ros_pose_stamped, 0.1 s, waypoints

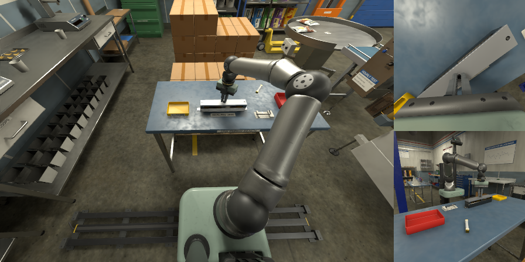R 630 -35 79, 0 0 -100, -58 -82 0, 9. Base. Camera 5 149 632, 58 -1 -81, -2 -100 0
pose: {position: {x: 0.6297, y: -0.0346, z: 0.0787}, orientation: {x: -0.953, y: 0.304, z: 0.000, w: 0.002}}
gripper: {position: 0.0086}
base: {forward: 0.0000, left: 0.0000, turn_left: 0.000}

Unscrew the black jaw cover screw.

pose: {position: {x: 0.6293, y: -0.0356, z: 0.0780}, orientation: {x: -0.950, y: 0.312, z: 0.000, w: 0.001}}
gripper: {position: 0.0186}
